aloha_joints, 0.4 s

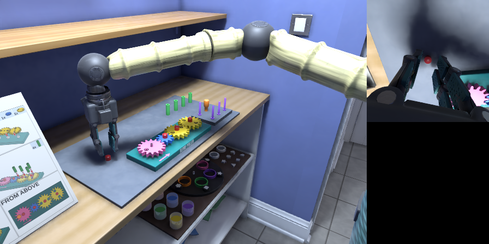R joints 100 14 78 78 102 83 -100, 834 90 63, 0 0 -100, -32 -95 0, 31. Torso joints 562. Base. Camera 215 474 491, 57 -69 -45, -77 -64 0
[1.750, 0.246, 1.364, 1.355, 1.778, 1.451, -1.742, 0.28, 0.562, 0.000, 0.000, 0.000]

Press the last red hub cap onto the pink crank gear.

[1.736, 0.245, 1.355, 1.355, 1.769, 1.436, -1.741, 0.28, 0.562, 0.000, 0.000, 0.000]
